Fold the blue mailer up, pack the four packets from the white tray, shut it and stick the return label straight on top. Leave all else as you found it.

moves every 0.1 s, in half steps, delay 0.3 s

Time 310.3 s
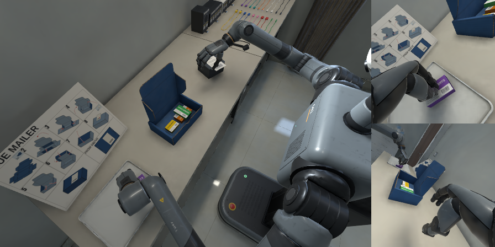C557 R521653435466593485415462462062t517508624i527586625m506587625r484586621e634648426 L442682297499600501566501425000t516459623i524449625m506450624r487448621e522652219

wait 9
L499536498
L499520498
L499500498
R494502500 L501464498
L505428505500498500500
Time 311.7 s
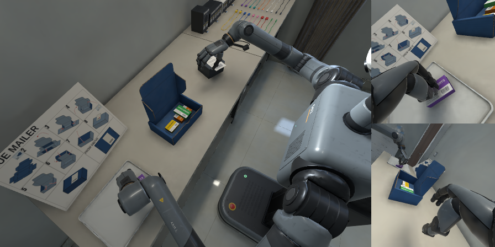C557 R521653435466593485415462462062t517508624i527586625m506587625r484586621e634648426 L442683297499600501566501425000t516459623i524450624m506451624r487448621e522652219

R502498499 L526422534499494502500
L547442564498490501500
L560466586500490500500
L567482598500488500500
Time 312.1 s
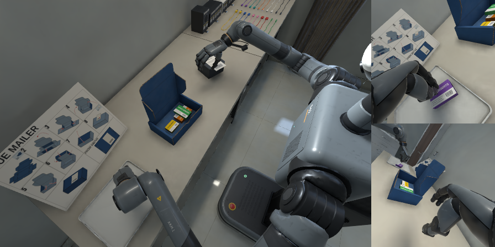C557 R520653435466593485415463462062t517508624i527586625m506587625r484586621e634648426 L442673298500600500567500426000t516458623i524450624m506450624r487448621e520649219

L571488599500486500500
L571488599500488500500t502490497i499506498m500502499
L571490599500490500500t501498499i500501499m500499500
L571494599502492501500t501499499i500501499
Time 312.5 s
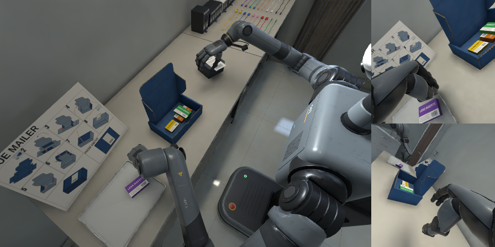C557 R520653435466593485415463462062t517508624i527586625m506587625r484586621e634648426 L456666317500600499574499432000t516458623i524450624m506450624r487448621e515649225

L574498598t501499499i500501499
L568498596500498500500
L543502596i500502500m500501500
R501500502 L512506596
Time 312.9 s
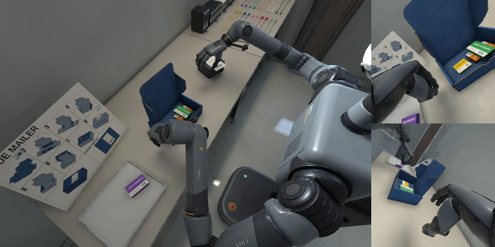C557 R520653435466593485415463462062t517508624i527586625m506587625r484586621e634648426 L472664339500600500578500438000t516459623i524448624m506449624r487448621e507653240

L483508589
L467508572
R499500498 L475504541
L491500512
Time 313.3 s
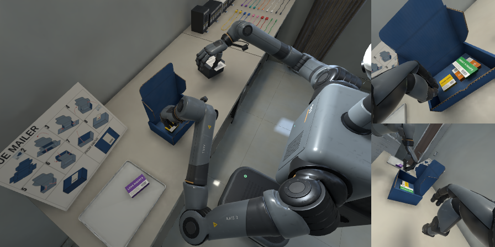C557 R520653435466593485415463462062t517508624i527586625m506587625r484586621e634648426 L479665361500600499579499439000t516460623i524448625m506450624r487448621e502654260

hold
L499500498
L500500492
L512498464t500508502i501491502m500490502r499490502
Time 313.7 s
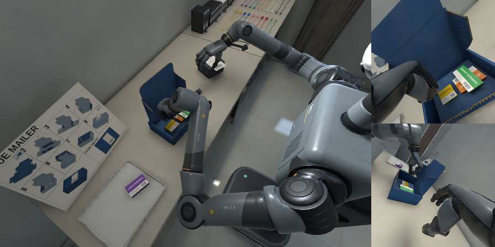C557 R520653435466593485415463463062t517508624i527586625m506587625r484586621e634648426 L475666368501600499579499439000t516460623i524448625m506450624r487448621e501652269

R502500501 L522496431t500526503i502475503m500473503r498477503
L517494411t500538501i504461500m500464501r497466501
L503494408t500533499m500467498r497467498
L478498411i502480497r498479497
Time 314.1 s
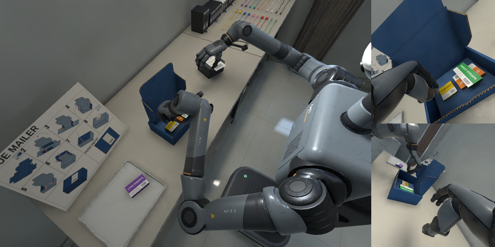C557 R520654436466593484415463463062t517508624i527586625m506587625r484586621e634648426 L477665363500600500579500438002t516463623i524444626m506445625r487443622e501653266

L455500418498502499500
L444502421498504499500m500497500e517482426
L444504423501504498500
L445506424501506498500
